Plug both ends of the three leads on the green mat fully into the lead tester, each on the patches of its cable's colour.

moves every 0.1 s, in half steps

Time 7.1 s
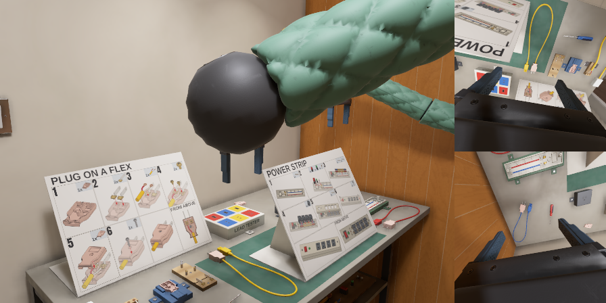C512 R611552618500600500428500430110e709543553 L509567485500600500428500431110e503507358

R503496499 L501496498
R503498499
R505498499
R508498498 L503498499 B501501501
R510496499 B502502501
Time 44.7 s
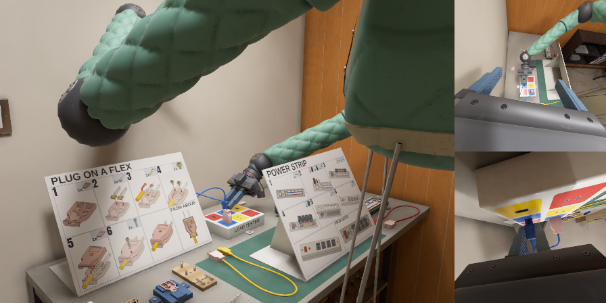C512 R498614554440553441570500429020e636519554 L469499542566562541554498416110e445514403

R500510497
hold
hold
hold
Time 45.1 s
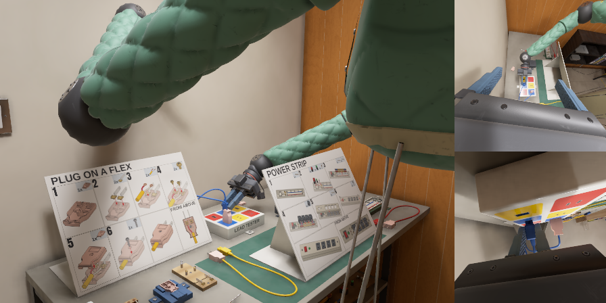C512 R498614554439553441570500428020e635520554 L469499542566562542554498416110e445514403

R503512497
R504520499
R504528499
R501532499
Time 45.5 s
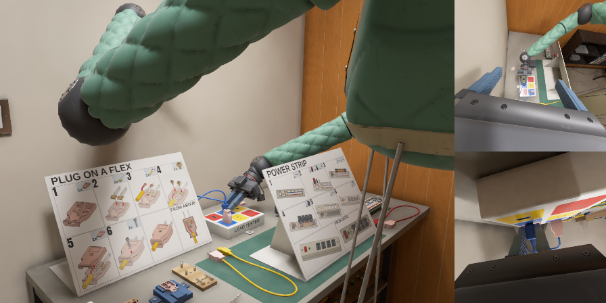C512 R498616554439552440570500428020e635522552 L469499542566562542554498416110e445514403

R501524499
hold
R501516499
R501508499
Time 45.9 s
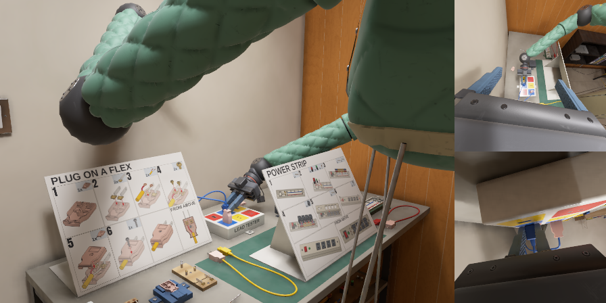C512 R498616554438550439570500429020e634523552 L469499542566562542554498416110e445514404

R501500499
R501496499
hold
hold
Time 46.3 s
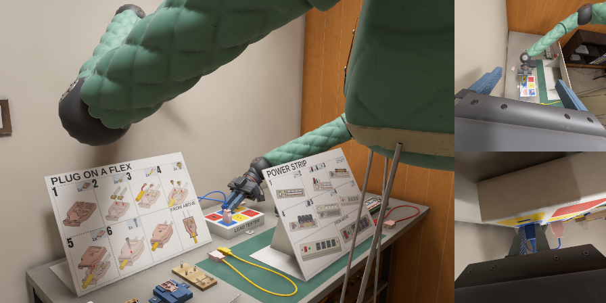C512 R498616554439552440570500429020e635522553 L469499543566562541554498416110e445514403

hold
R501494499
R501494499503500497511
hold
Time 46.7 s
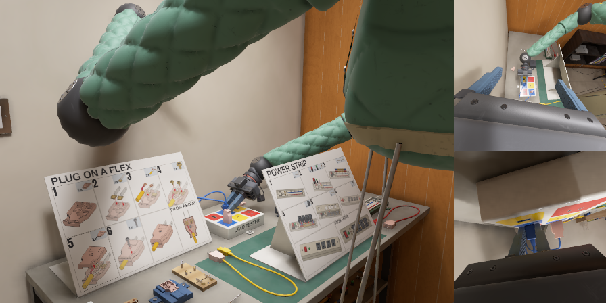C512 R498616554439552441570500429020e635521553 L469499542566562542554498416110e445514403

hold
R503496497
hold
hold
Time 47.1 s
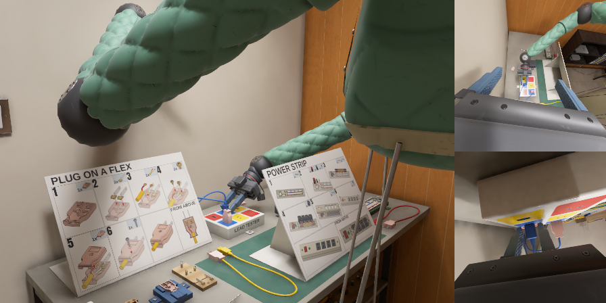C512 R498616554440554441570500428031e635521553 L469499542566562542554498416110e445514403

hold
R506488503
R514470509
R523446519e511468517
R533422530e522448523
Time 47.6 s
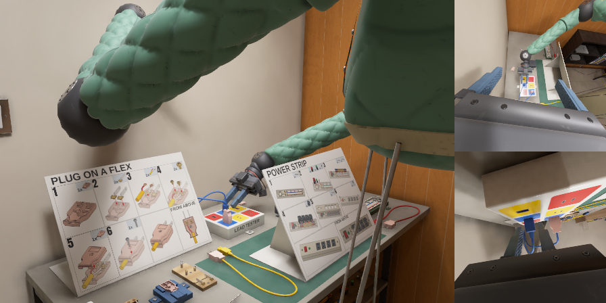C512 R500611556440554441570500428031e638516555 L469499542566562541554498416110e445514403

R536410533e525442524
R533418527
R519436515
R504460499
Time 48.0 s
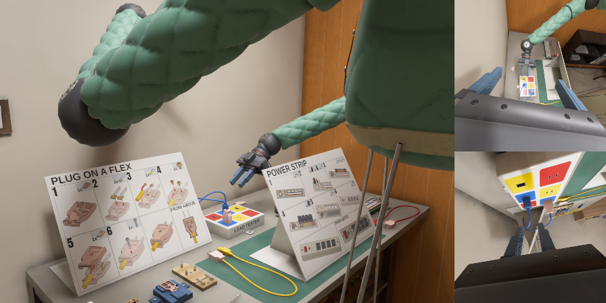C512 R506595562440554441570500428031e645502560 L469499542566562542554498416110e445514403

R492474488
R490476490
R493464493
R500448494
